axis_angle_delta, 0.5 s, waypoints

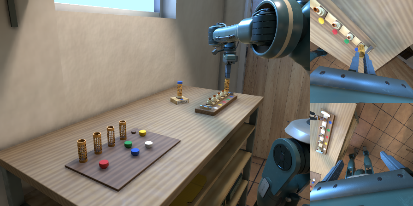R 399 -121 377, 0 0 -100, 0 -100 0, 110. L 610 113 143, 0 -1 -100, 98 -18 0, 15. Base. Camera -690 648 392, 95 -9 -29, -10 -100 0

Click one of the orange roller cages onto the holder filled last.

left position: 0.0 0.0 -2.5
base: 0.0 0.0 0.0
